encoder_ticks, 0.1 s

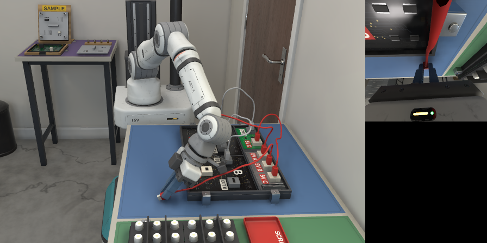R joints -14 56 65 -35 70 -63, 733 41 844, 2 -56 -83, 100 4 -1, 12. Torso joints 431. Base. Camera 1543 -25 1460, -89 12 -44, 12 99 2
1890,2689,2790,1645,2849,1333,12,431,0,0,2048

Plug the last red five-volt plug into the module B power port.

1890,2679,2793,1647,2855,1329,0,431,0,0,2048
